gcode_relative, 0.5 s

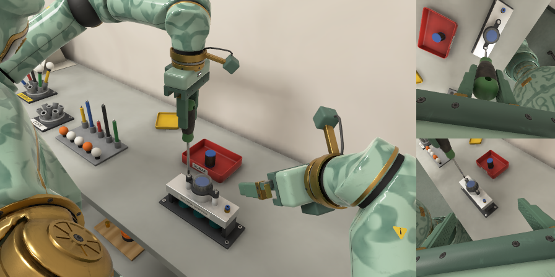R 431 -260 269, 25 71 -66, 94 -33 0, 110. L 427 -21 281, 0 0 -100, -91 -41 0, 32. Base. Camera 80 -455 614, 57 60 -57, 75 -66 5

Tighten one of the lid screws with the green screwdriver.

T1 G91 G1 X0.0 Y0.0 Z0.0 A0.0 B0.0 C0.0 S110.0
T2 G91 G1 X-0.8 Y-3.2 Z0.3 A-0.1 B-0.4 C60.1 S21.6
